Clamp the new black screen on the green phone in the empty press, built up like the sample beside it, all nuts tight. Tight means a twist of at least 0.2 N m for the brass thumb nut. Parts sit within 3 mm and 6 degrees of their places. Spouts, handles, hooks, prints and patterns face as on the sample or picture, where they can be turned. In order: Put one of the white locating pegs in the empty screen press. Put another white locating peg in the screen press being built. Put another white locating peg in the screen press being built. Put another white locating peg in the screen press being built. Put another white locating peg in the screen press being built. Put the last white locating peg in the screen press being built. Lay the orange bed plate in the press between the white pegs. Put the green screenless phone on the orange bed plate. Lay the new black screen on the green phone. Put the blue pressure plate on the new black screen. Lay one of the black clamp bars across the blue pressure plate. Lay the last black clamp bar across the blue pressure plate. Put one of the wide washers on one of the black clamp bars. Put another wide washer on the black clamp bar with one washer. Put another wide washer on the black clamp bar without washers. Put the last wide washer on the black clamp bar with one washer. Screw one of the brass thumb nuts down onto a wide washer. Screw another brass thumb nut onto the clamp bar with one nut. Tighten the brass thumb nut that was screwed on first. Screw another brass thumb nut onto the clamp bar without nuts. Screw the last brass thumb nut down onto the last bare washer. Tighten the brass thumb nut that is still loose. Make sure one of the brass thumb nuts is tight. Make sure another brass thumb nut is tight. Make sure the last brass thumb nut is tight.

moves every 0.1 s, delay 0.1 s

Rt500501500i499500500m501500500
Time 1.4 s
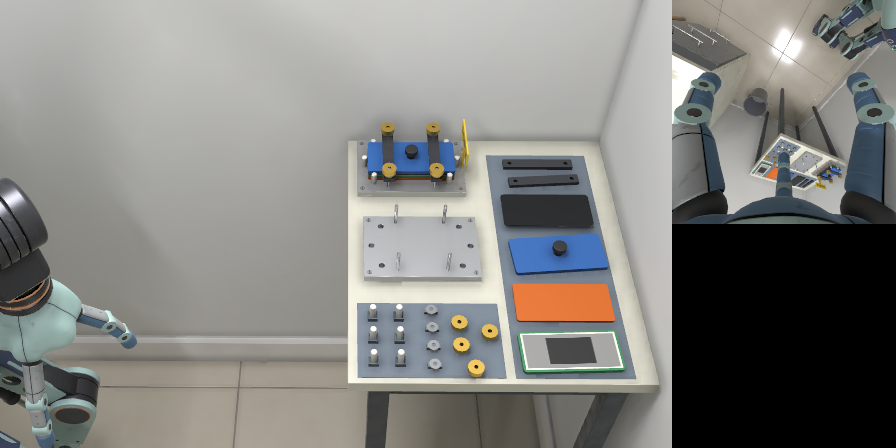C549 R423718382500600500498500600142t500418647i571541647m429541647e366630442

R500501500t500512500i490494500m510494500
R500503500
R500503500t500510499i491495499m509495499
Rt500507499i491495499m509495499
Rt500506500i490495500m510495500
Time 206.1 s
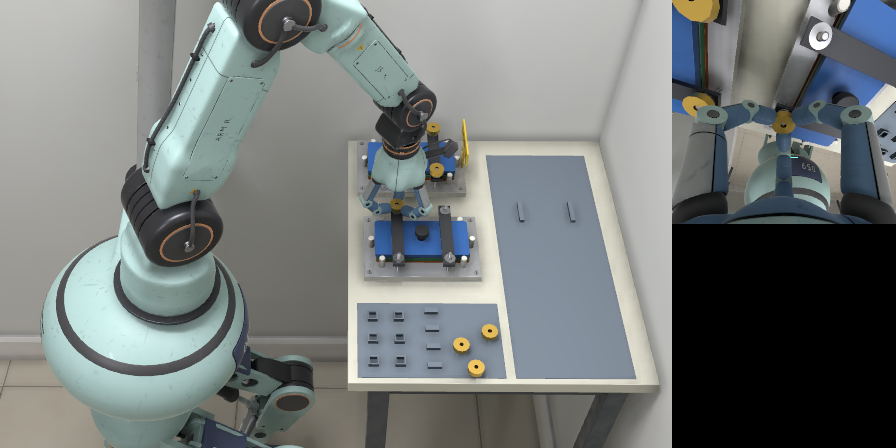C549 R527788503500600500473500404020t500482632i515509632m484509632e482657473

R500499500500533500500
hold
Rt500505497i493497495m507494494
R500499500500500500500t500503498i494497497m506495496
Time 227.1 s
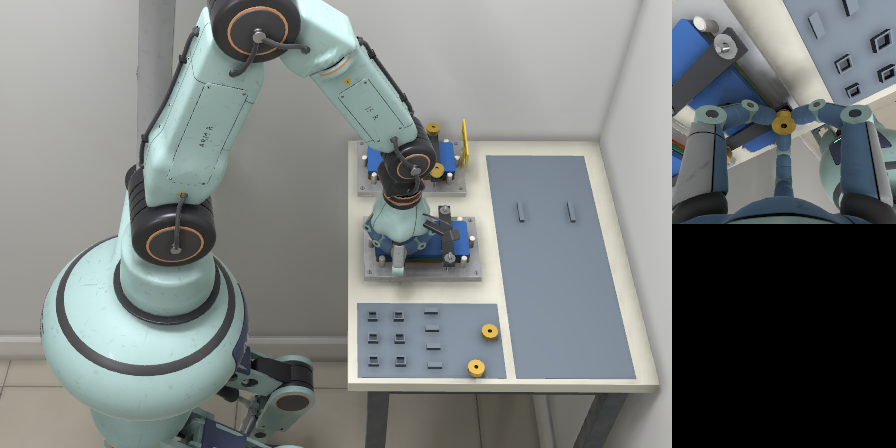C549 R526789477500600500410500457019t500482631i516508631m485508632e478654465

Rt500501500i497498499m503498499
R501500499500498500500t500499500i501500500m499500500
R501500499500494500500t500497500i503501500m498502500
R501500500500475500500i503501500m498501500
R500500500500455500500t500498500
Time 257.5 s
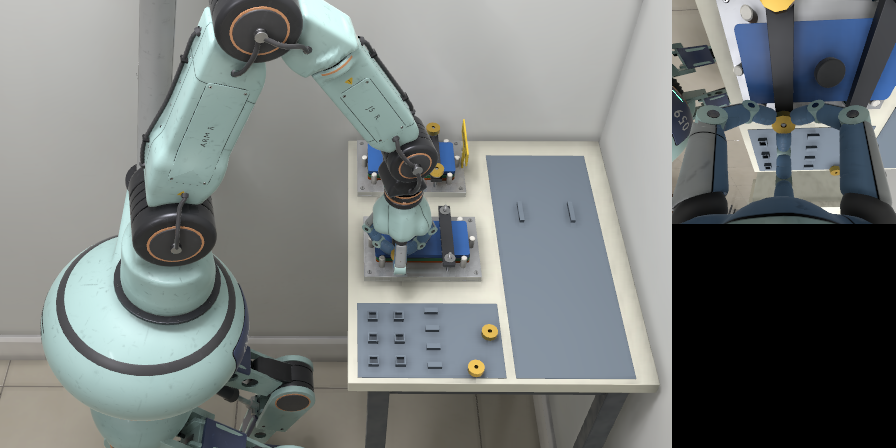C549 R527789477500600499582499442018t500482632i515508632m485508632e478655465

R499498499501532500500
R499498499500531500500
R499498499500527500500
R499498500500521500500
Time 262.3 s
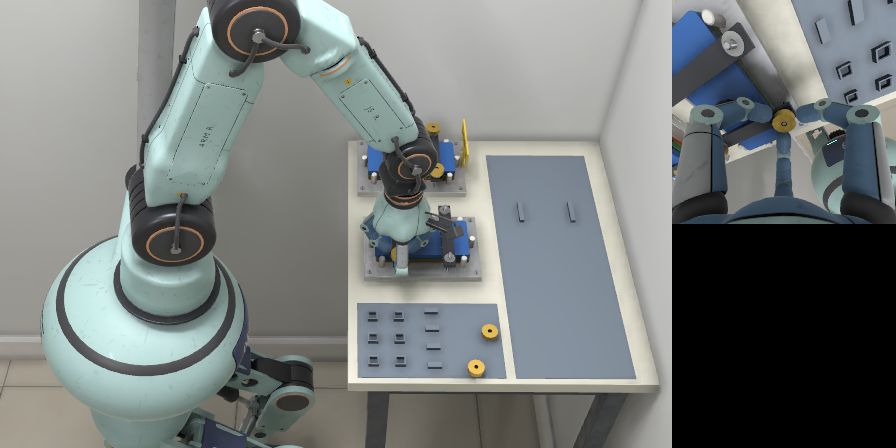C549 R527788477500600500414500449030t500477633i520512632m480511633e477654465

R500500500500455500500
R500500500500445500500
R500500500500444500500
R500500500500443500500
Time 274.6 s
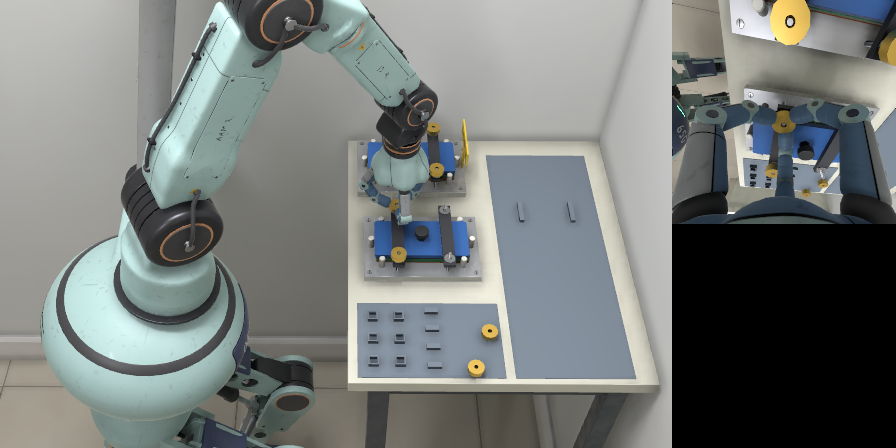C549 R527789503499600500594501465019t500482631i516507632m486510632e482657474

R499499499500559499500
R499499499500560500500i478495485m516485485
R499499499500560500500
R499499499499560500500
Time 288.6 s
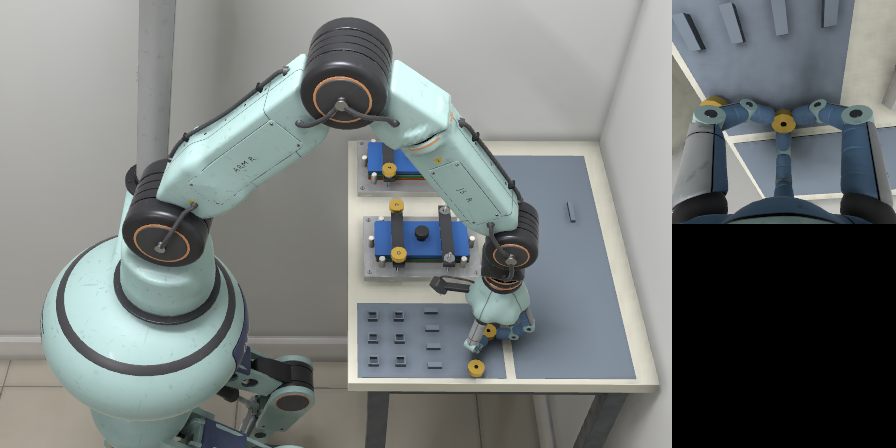C549 R562800446500600500563500578020t500480632i516509632m486508632e505672455

Rt500504498
hold
hold
R500494500
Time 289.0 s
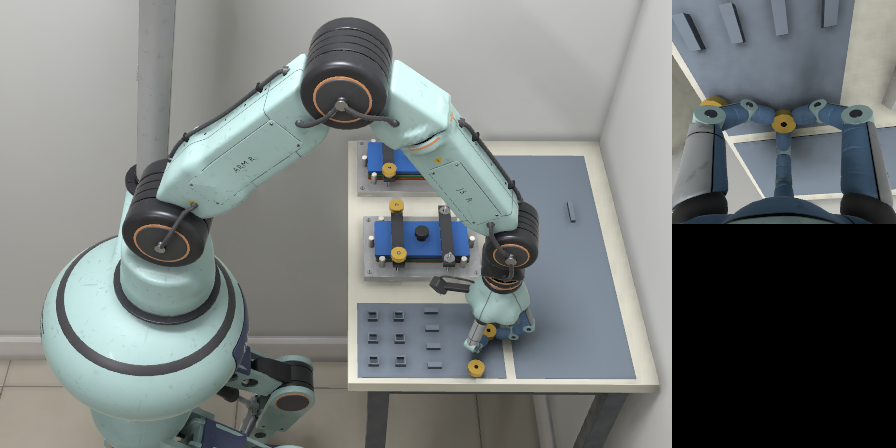C549 R562800446500600500563500578020t500481631i516509632m486508632e505672455

R500488500500498500500
R499481501500489499500
R498475504500478500500
R495471510500465500500
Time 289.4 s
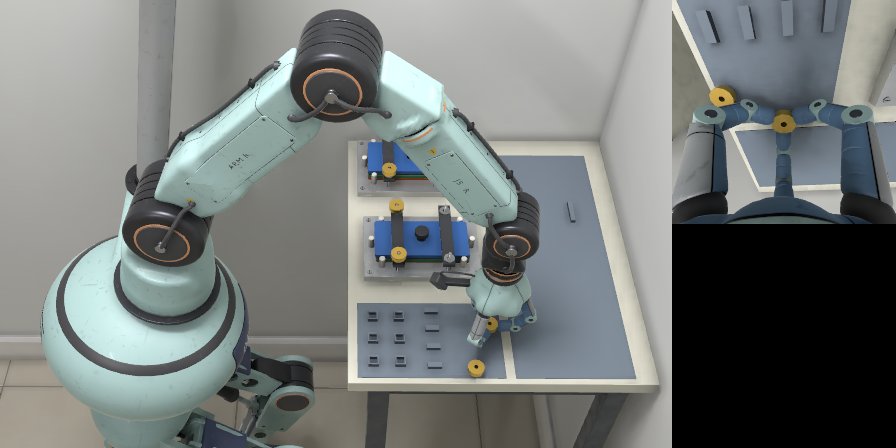C549 R561794447500600500553500585020t500481631i516509632m486508632e502669455

R493471516500453500500
R490476524500447500500
R487484530500446501500
R485491534500444501500
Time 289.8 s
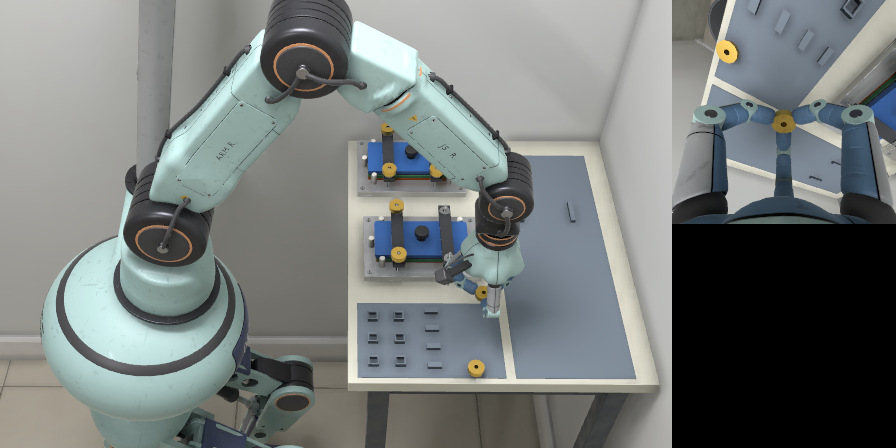C549 R558783455500600500486500599020t500481631i516509632m486508632e493663459

R484497535500444500500
R484500533501445500500
R485502531501446500500
R488503526500452500500
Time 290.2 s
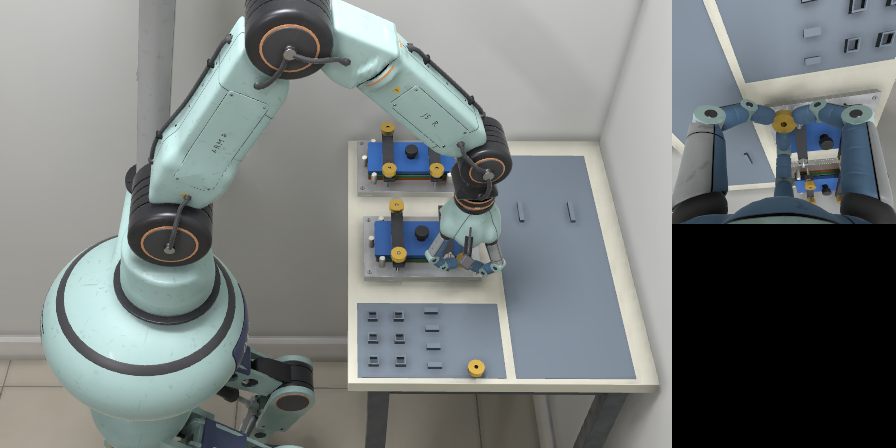C549 R552781468500600500423500563020t500481631i516509632m486508632e488659463

R492504520500461500500
R495505511500476500500
R498506504500488500500
R499504501
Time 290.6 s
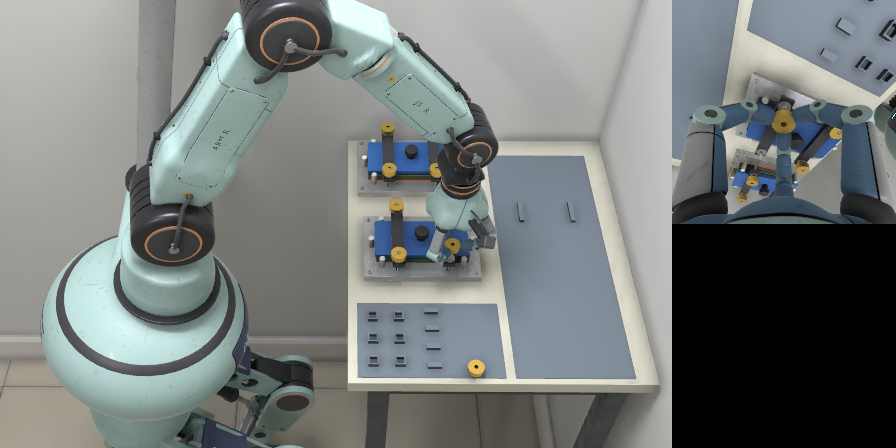C549 R548784477500600499400500509020t500481631i516509632m486508632e487659466

R500502500501499500500
hold
hold
hold
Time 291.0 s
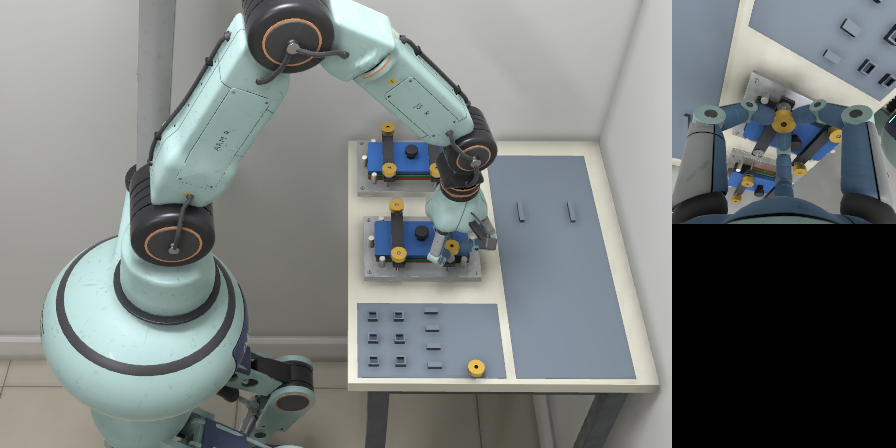C549 R547784477500600500400500507020t500481631i516509632m486508632e487659466

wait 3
R500501501
R499503501500499500500
R499504500500497500500
R500505500500496500500
R500506500500496501500
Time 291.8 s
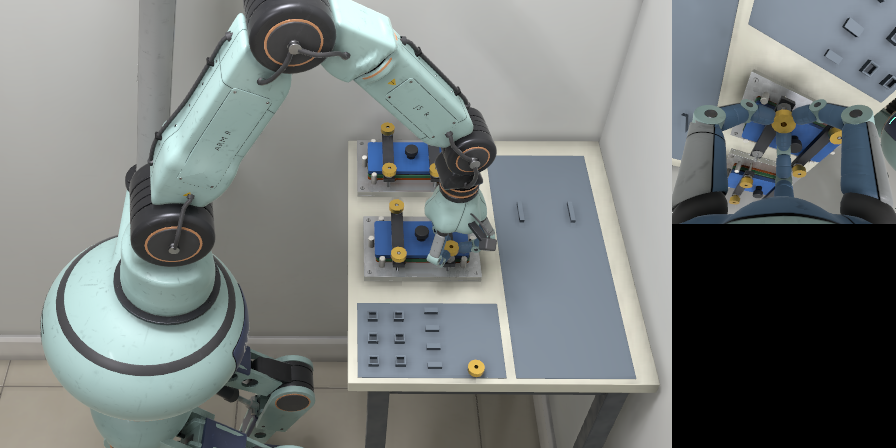C549 R547785477500600500400500505020t500481631i516509632m486508632e488659466

R500506500500497500500
R500505500500498500500
R500504500
Rt500503499i494497497m506497497
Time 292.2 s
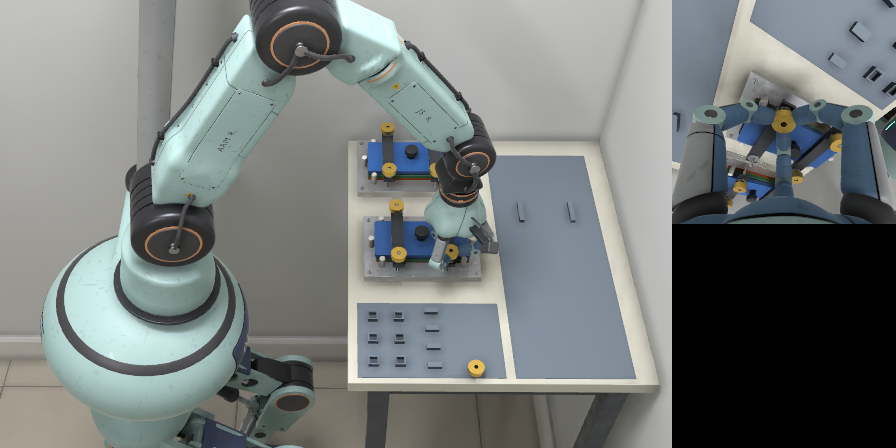C549 R547788477500600500400500500020t500481631i516509632m486508632e490660466

Rt500502499i495497497m504498498
Ri494497497m505497497
Rt500503498i493496496m506497496
R500501500500513500500t500506497i490495494m509495494
R500501500500535500500
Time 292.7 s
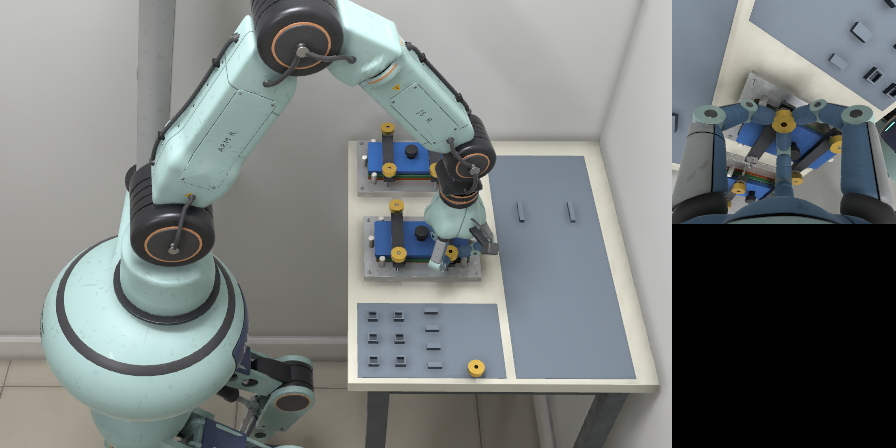C549 R547788477500600500400500500020t500481631i516509632m486508632e490661466

R500500500500550500500t500503499i493497497m506497497
R500500500500556500500t500504498i493496496m506497496
R500501499500557500500i492496495m508496495
R500501499500556501500t500506497i490495494m509495494
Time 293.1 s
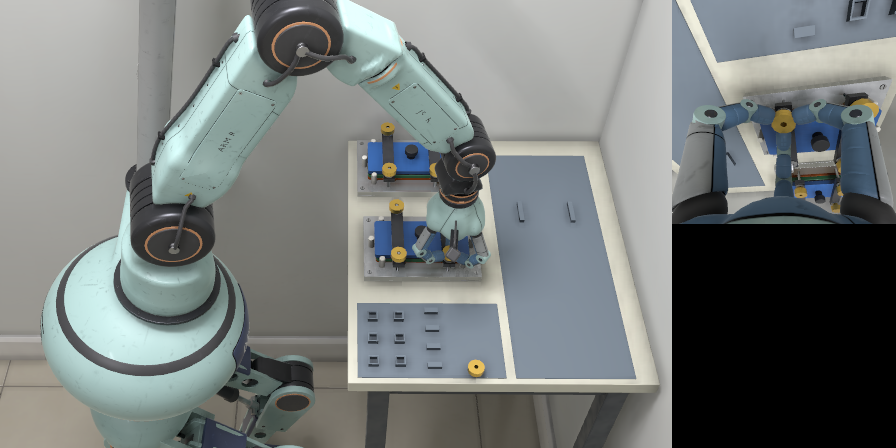C549 R548788477501600500428500569020t500481631i516509632m486508632e490661466

R500500499500555501500
R500500499500557500500
R499501499500557500500
R499500500500555500500
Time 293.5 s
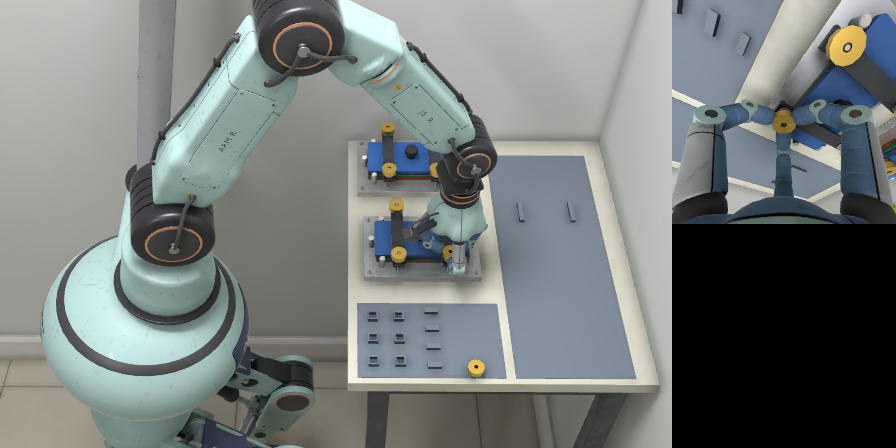C549 R548788477500600500494500600019t500481631i516509631m486507632e490661466

R499500500500556500500
R499500500500557500500
R499500500500555500500
R499500500500555500500
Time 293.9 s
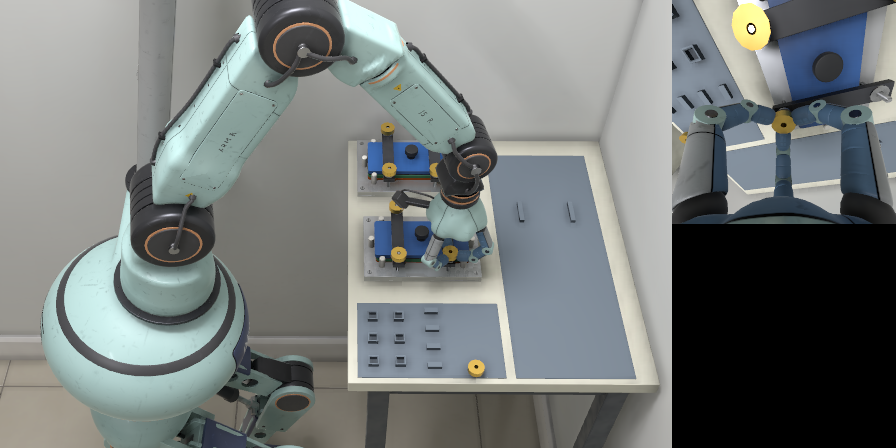C549 R548788477500600500577500563019t500481631i515509631m485507632e490661466

R499500501500556500500
R499500501501556500500
R499500501501557500500
R499500501500556500500
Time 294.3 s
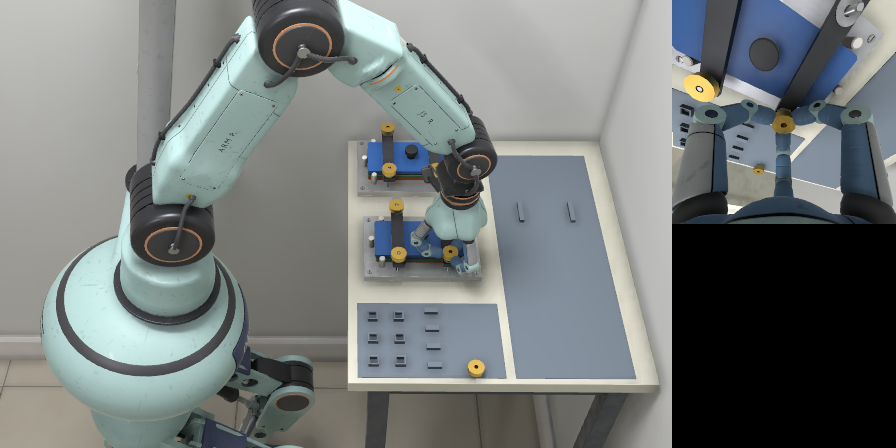C549 R548788477500600500599500484019t500481631i515509631m485507632e490661466

R500500501500556500500
R500500502500556500500
R500500502500556500500
R501500501500556500500
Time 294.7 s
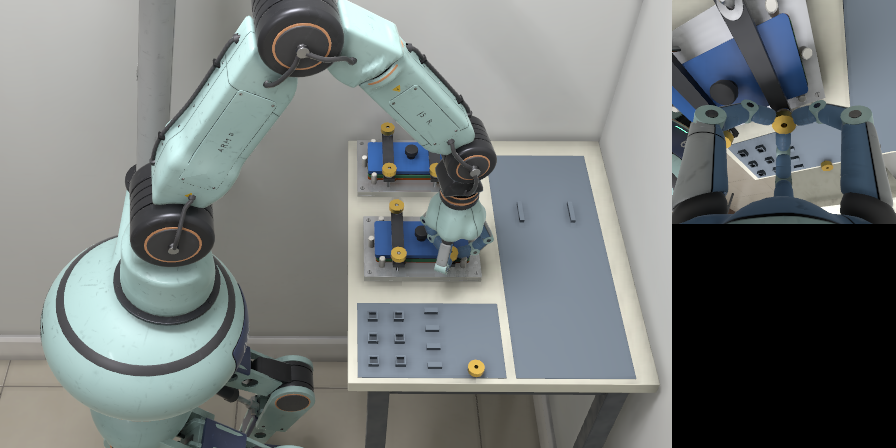C549 R547788477500600500554500416019t500482631i515509631m485508632e490661466

R501500501500555500500
R501500501500557500500m511496494
R501500501500556500500
R501500501499556500500
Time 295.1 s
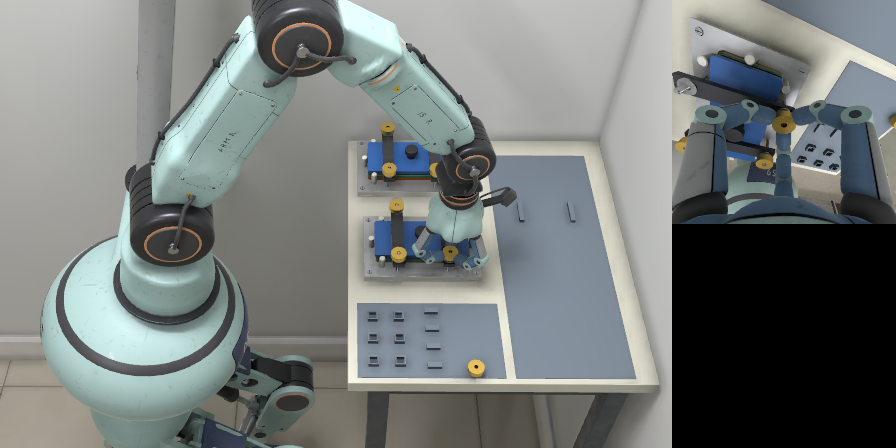C549 R547789477500600501473500404019t500482631i515509631m485508632e490661466

R501500501499556500500
R501500500500556500500
R501500500500543500500
R501500500500522500500
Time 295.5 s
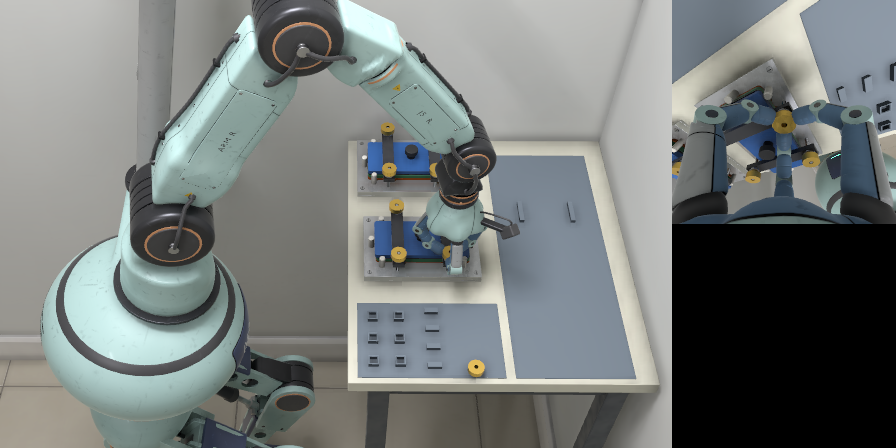C549 R547789477500600500411500454019t500482631i516509632m486508632e490661466

hold
hold
R501500500500499500500t500504498i493495496m508496496
Rt500501500i497498499m503499499
R501500500500498500500t500499500i501500500m499500500
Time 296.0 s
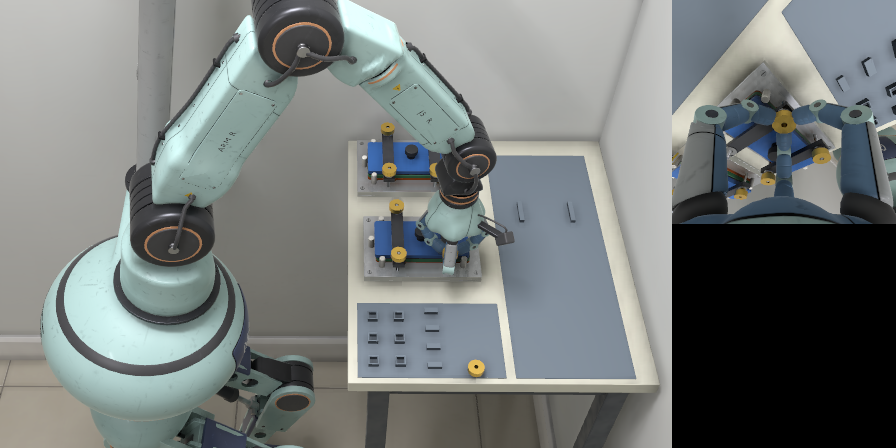C549 R547789477500600500407500464020t500482631i516509632m486508632e490661466

R501500500500494500500t500497500i502501500m497501500
R501500499500475500500t500497499i502501499m498501499
R501500499500455500500t500498500
R500500500500446500500
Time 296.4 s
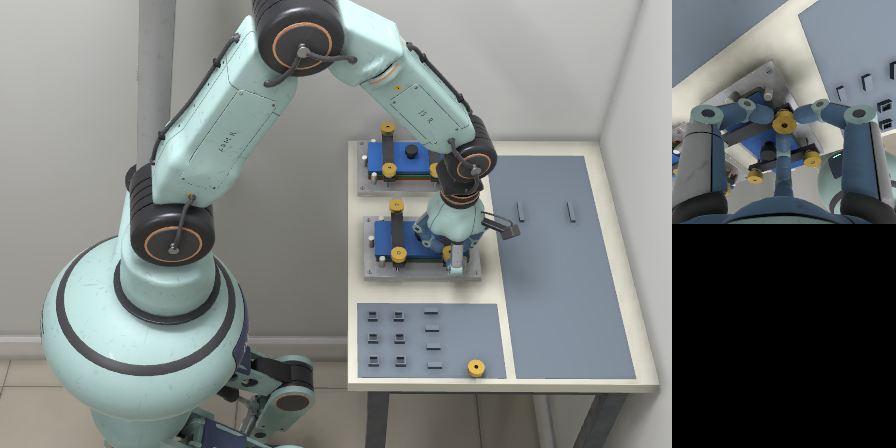C549 R548788477500600500419500441026t500478631i518510632m482509632e490661466

R500499500500445500500m500501500
R500499500500445500500
R500499500500444500500
R500499500500443500500m501500500
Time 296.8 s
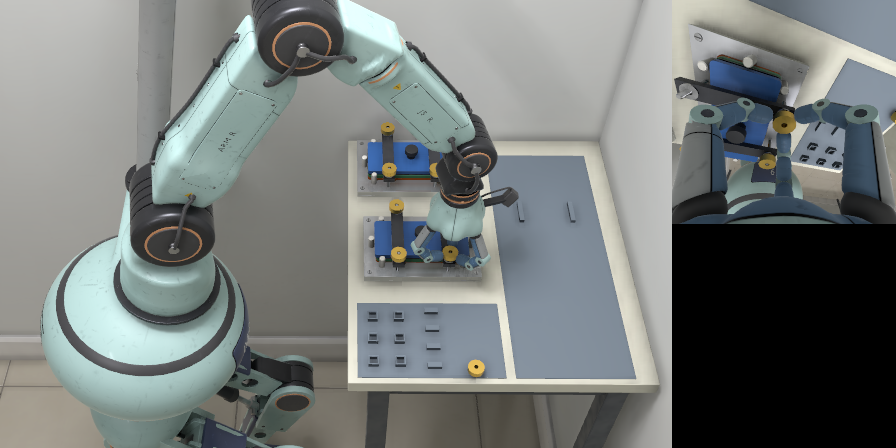C549 R548788477500600500479500402027t500478632i519511631m482510632e490661466

R500499500501443500500m499501500
R500500500501444500500i501500501m498501500
R500500500500445500500
R500500500500445500500i501501501
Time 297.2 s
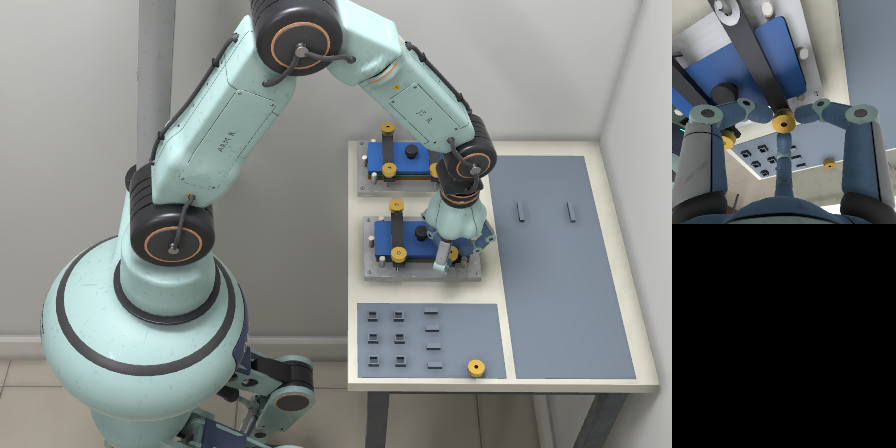C549 R548788477500600500560500420028t500478632i519511631m481511632e490660466

R500500500500444500500t500500501
R500500500500443500500
R500500500500443500500
R500500500500444500500
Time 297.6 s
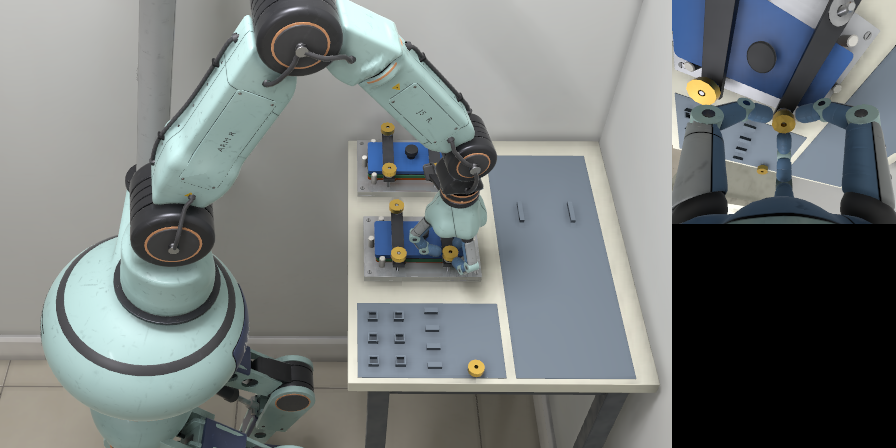C549 R547788477500600500600500502029t500478632i519511632m480511632e490660466

R500500500500445500500
R500500500500444500500
R500500500500444500500
R500500500500443500500
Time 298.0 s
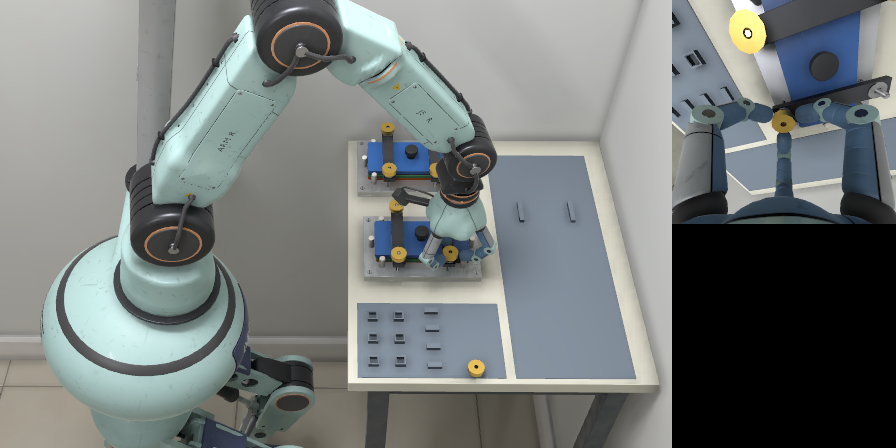C549 R548788477500600500565500576029t500478633i520511632m480511632e490661466

R500500500500445500500
R500500500500444500500
R500500500500444500500
R500500500500444499500
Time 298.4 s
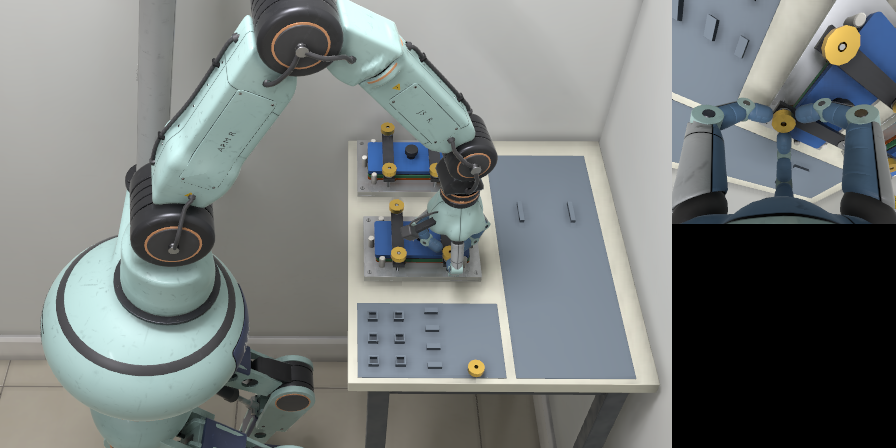C549 R547788477500600500487500599029t500478633i520511632m480511632e490661466

R500500500500444499500
R500500500500445500500
R500500500500444500500
R500500500500443500500
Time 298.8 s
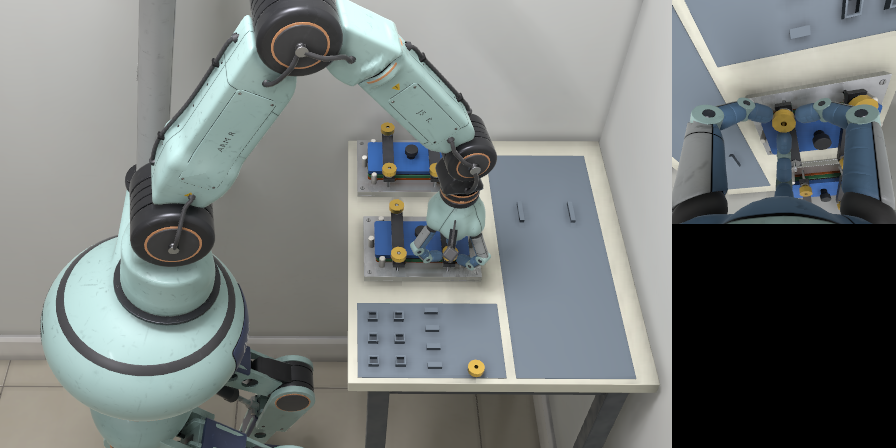C549 R548788477500600500417500556029t500478633i520511632m480511632e490661466

R500500500500448500500
R500500500500468500500
hold
hold
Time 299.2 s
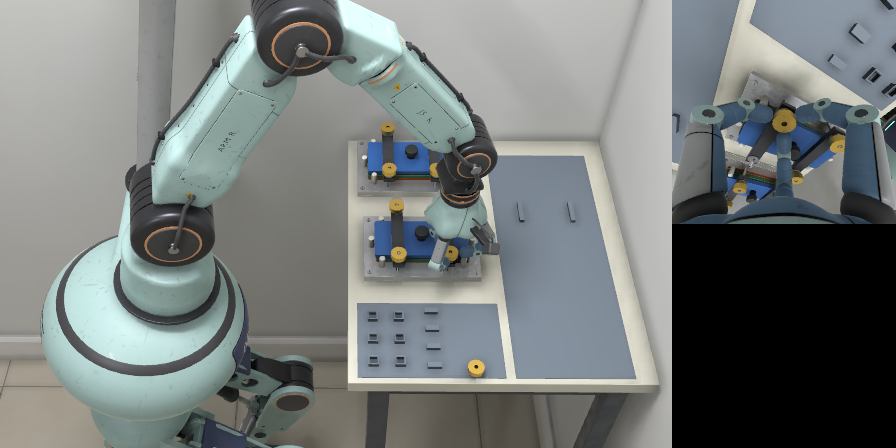C549 R548788477500600500400500499029t500478633i520511632m480511632e490661466

R500500500500500500500
hold
Rt500505500i496498500m504498500
hold
R500500500500501500500t500504500i496498500m504497500
Rt500499500i501500500m504497500
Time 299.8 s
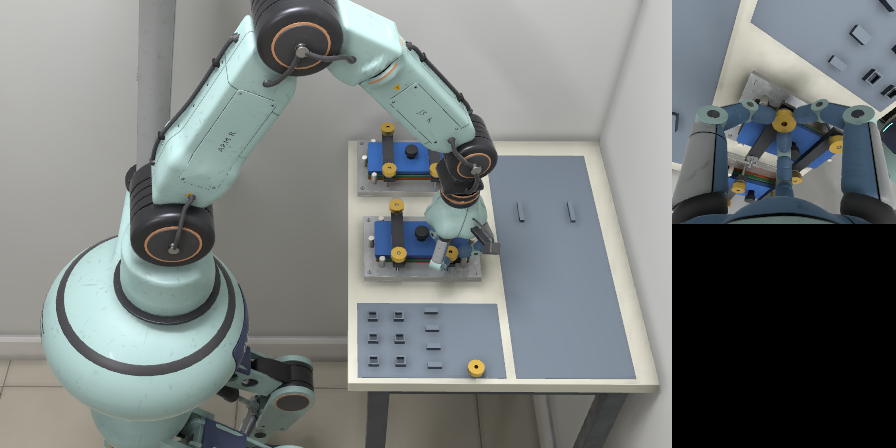C549 R548788477500600500400500499023t500481633i517510633m483510633e490661466

R500500500500501500500t500500499i498498499m502499499
R500500500500502500500t500504497i494496496m505497496
R500500500500506500500t500506497i491495495m507496495
R500500500500524500500
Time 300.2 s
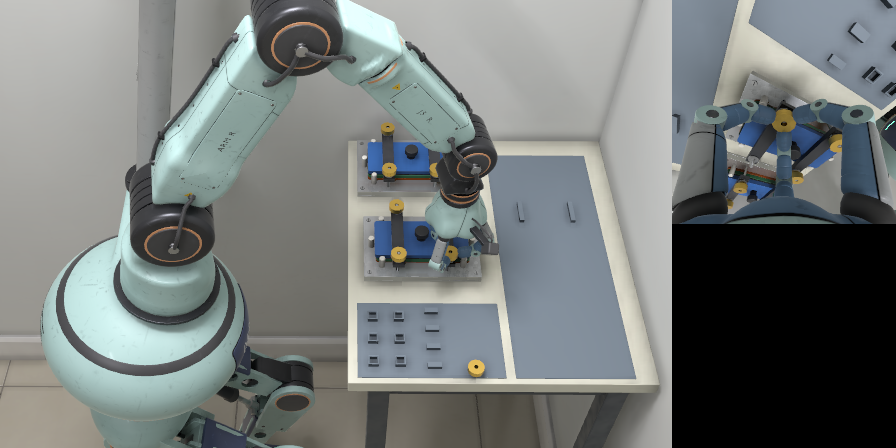C549 R547788477500600500400500502021t500482632i517509632m485509632e490661466

R500500500500544500500m506496496
R500500500500554500500t500505497
R500500500500556500500t500506497i491495495m507495495
R500500500500556500500t500507496i490495494m508494494
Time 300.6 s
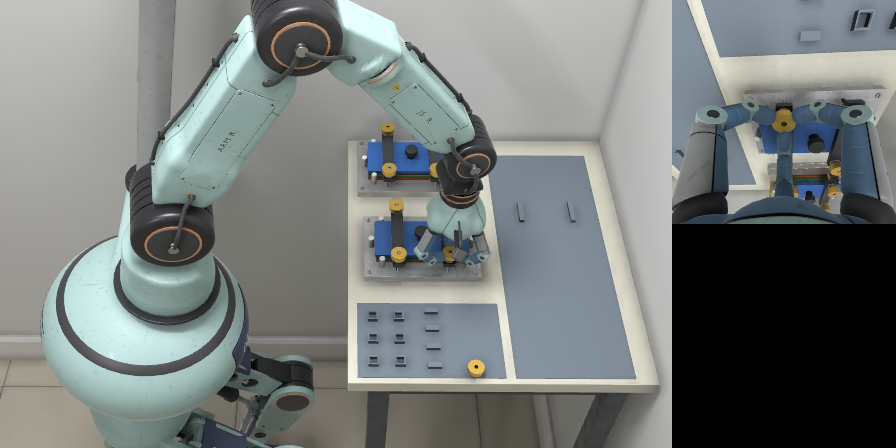C549 R547788477500600500416500554020t500482632i516509632m485509632e490661466

R500499500500556500500m509494494
R500499500500556500500
R500500500500557500500
R500499500500556501500
